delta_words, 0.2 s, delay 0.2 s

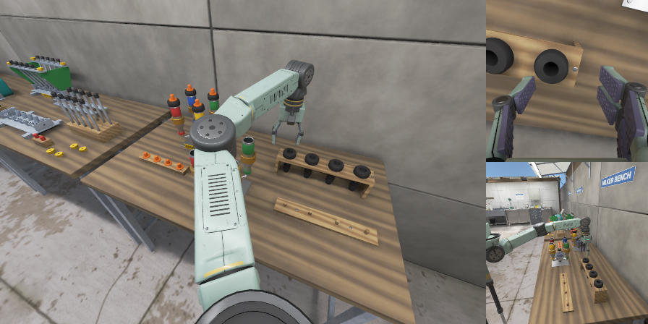R 170 425 604, 0 100 0, -98 0 21, 78. Base. Head 8 42. Camera 593, 0 67 74, 100 0 0

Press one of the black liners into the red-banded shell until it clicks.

R right 23 down 23 near 9 cw 1
